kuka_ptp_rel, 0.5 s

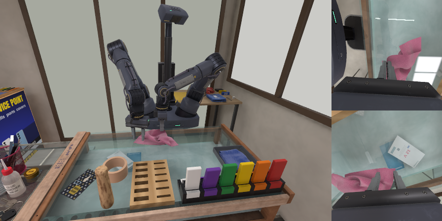R joints -3 27 4 108 -28 51 -141, 432 -188 951, 0 0 -100, -22 -98 0, 37. L joints -15 49 40 99 -47 67 -13, 371 -63 967, 0 0 -100, 100 0 0, 2. Torso joints 532. Base. Camera 1122 -107 1405, -91 8 -40, 8 100 2

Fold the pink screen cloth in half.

R: PTP_REL {A1 -0.58, A2 0.54, A3 -0.75, A4 0.16, A5 -0.42, A6 -0.86, A7 2.89}
L: GRIP(4.2)
